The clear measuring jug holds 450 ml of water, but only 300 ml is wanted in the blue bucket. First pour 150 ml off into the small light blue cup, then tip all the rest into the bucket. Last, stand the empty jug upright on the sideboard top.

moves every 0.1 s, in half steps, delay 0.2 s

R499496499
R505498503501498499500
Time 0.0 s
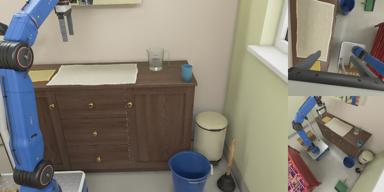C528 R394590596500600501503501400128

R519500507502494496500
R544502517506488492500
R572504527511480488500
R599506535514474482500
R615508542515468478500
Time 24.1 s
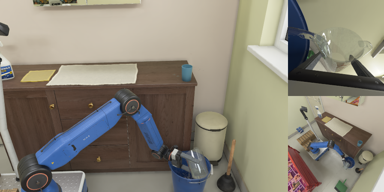C528 R579777536583501444488403481114

R500478508485500498500
R500480508482500498500
R498478510482500498500
R498478510480500496500
R498476513479500497500
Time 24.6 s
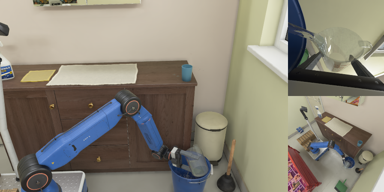C528 R578773538583491445486401495114

R498478513479500497500
R498478513482500498500
R498482510485500498500
R500484508487500498500
R500488506490498498500
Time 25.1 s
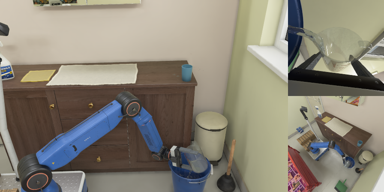C528 R578769541583480447485402513114

R498490504493498498500
hold
hold
hold
hold
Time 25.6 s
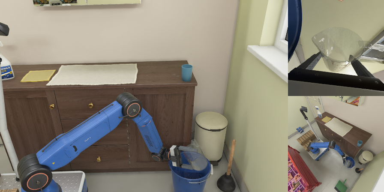C528 R578767543583476449484403519114

hold
hold
R499480501506500500500
R494460505513500502500
R489428512524502503500
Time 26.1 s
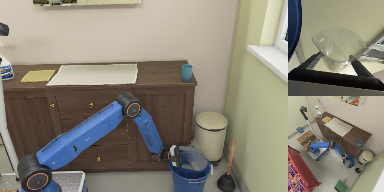C528 R578767543583476449484403519114

R486402518532502503500
R485376522541500504500
R482364524545500505500
R480358526548500506500
R479360527547500504500
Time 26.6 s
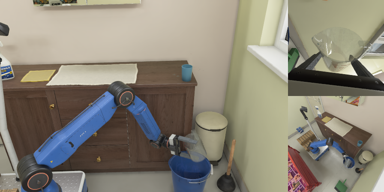C528 R575745547583493445486401493114

R480360526547500504500
R481360527548500506500
R480356529548500506500
R477358531547500504500
R475360533547500504500
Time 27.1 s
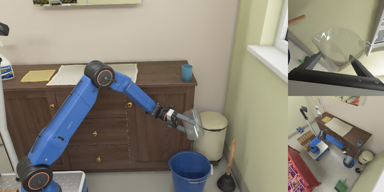C528 R570710554583520448491413452114

R475360535548500506500
R472360538548500506500
R469360544547500504500
R463364549548500503500
R460368557549500504500
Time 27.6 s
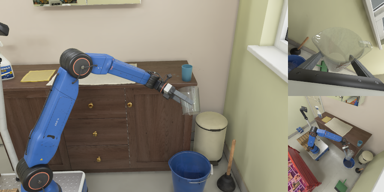C528 R562671565581545463494443418114

R451376568549500504500
R441386582548498506500
R432402595544496504500
R426420603538496504500
R418444613530492503500
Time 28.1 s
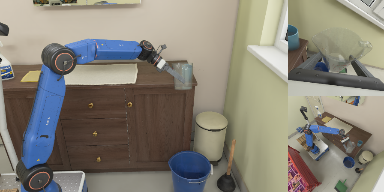C528 R551644581579559484496479402114

R414466620522488504500
R411486622513486502500
R411500622506488500500
R411512622503488500500
R412518621500488500500
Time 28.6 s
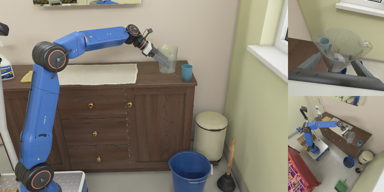C528 R529634612578563503505499400114

R415526616500488500500
R422536607500492500500
R438552584
R457568557500498500500
R477570528
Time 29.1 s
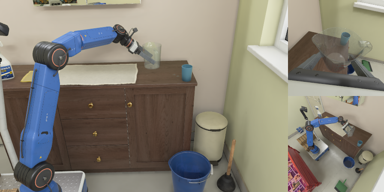C528 R508641641577563510513500401114

R488562511
R496546498
R497530497
R499518496
R499508499
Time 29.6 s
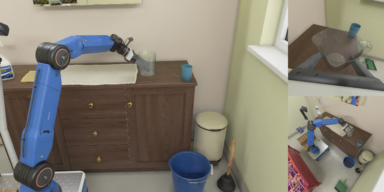C528 R504658647577563511514500401114

hold
hold
hold
R499498499500500500514
hold
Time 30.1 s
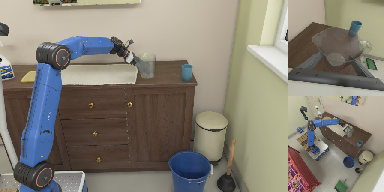C528 R504660647577563511514500401114

hold
hold
hold
hold
hold
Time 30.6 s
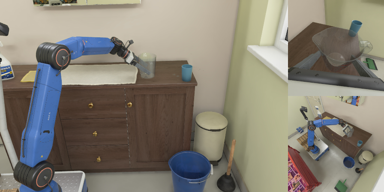C528 R504660647577563511514500401128

hold
hold
hold
hold
hold
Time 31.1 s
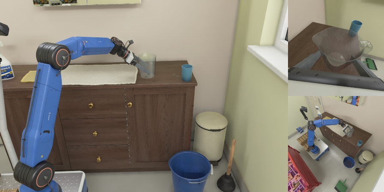C528 R504660647577563511514500401128

R497492497
R492488497
R483482496
R472474496
R459464493
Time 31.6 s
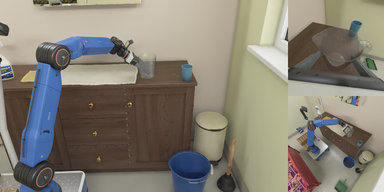C528 R503659647577563511514500401128

R448454490
R438446491
R431438489
R427436490
R430438487
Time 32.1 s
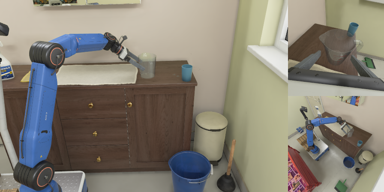C528 R491649646577563511514500401128

R434446489
R445454490
R459464493
R475476496
R485484498
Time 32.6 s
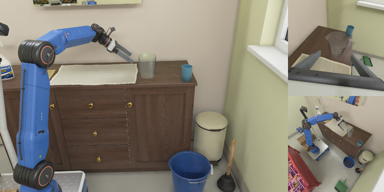C528 R474636643577563511514500401128

hold
hold
hold
hold
hold
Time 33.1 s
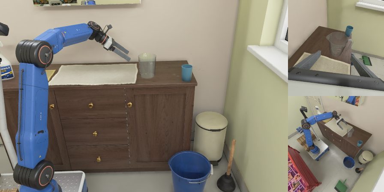C528 R473634643577563511514500401128

hold
hold
hold
hold
hold
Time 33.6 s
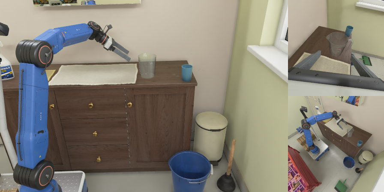C528 R473634643577563511514500401128

hold
hold
hold
hold
hold
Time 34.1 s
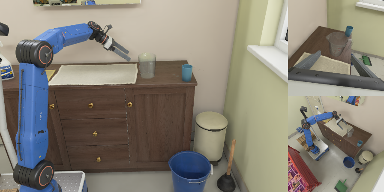C528 R473634643577563511514500401128

hold
hold
hold
hold
hold
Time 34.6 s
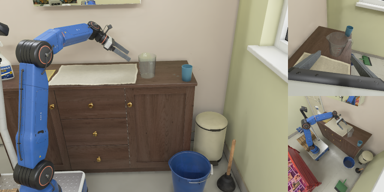C528 R473634643577563511514500401128

done
